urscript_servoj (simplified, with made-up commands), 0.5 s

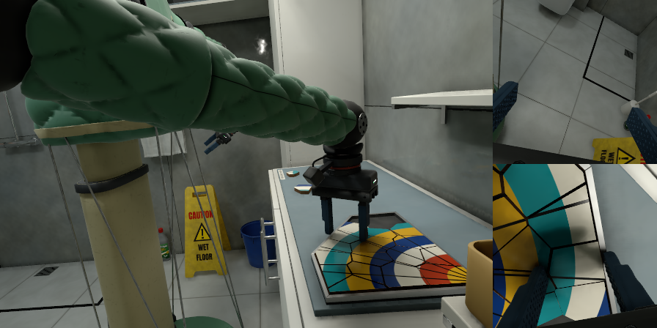R joints 51 63 -80 118 -118 75 -4, 583 -322 41, 1 1 -100, -88 48 0, 57. L joints 7 97 -72 141 91 -77 63, 64 433 122, -82 -14 -55, -29 94 20, 110. Torso joints 859. Camera 515 -878 305, -20 96 -20, 98 18 -11
right: servoj([0.8860, 1.1065, -1.4020, 2.0659, -2.0585, 1.3108, -0.0739])
right: rq_move(123)
left: servoj([0.1253, 1.6901, -1.2523, 2.4605, 1.5912, -1.3400, 1.1014])
left: rq_move(0)
set_torso([0.859])

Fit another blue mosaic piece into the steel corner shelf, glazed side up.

right: servoj([0.9157, 1.0457, -1.4006, 2.1319, -2.0621, 1.3925, -0.0961])
right: rq_move(74)
left: servoj([0.1257, 1.6901, -1.2518, 2.4602, 1.5921, -1.3408, 1.1011])
